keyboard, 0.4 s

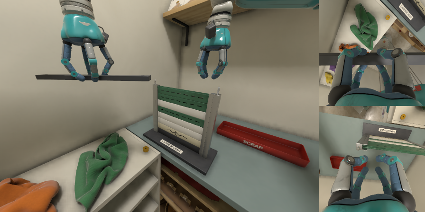R 171 30 373, 0 100 1, -18 -1 98, 28, tips 0 -21 123, 21 0 123, 0 21 123, -21 0 123. L -178 28 296, 1 100 1, 79 -1 61, 36, tips 0 25 122, 25 0 122, 0 -25 122, -24 0 123. Base. Head -12 21. Camera 365, 0 36 93, 100 0 0

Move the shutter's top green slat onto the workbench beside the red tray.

R> a52 f16 w30 e7 L> d2 w1 x15 B 0 0 0.1
